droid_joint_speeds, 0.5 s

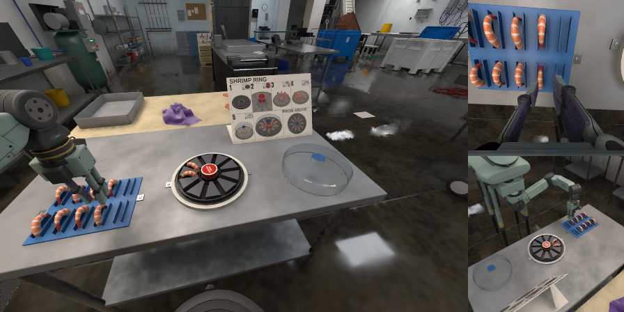R joints -91 106 73 101 71 103 -17, 599 292 944, 0 0 -100, 5 -100 0, 27. Torso joints 572. Base. Camera 240 -18 1313, 76 -17 -63, -21 -98 0

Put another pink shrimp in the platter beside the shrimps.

[-0.06, 0.01, 0.09, 0.02, -0.01, -0.10, 0.13, 0.77, -0.001, 0.000, 0.000, 0.000]
